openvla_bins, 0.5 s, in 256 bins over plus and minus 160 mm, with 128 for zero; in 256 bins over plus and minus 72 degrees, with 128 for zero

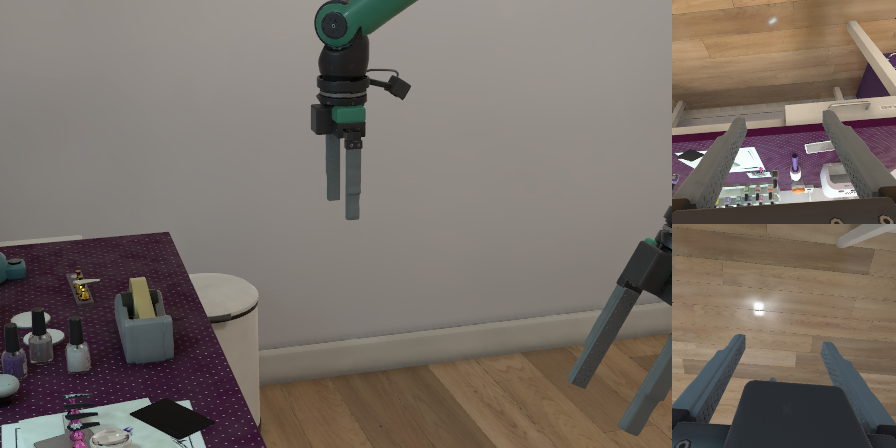R 9 -32 1519, 0 95 32, -28 -31 91, 80. L 237 150 972, -46 87 15, 28 30 -91, 80. Base. Camera 1344, 0 -95 -32

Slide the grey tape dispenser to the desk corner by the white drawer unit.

128 128 128 128 128 128 255 128 128 128 128 128 128 255 130 119 123
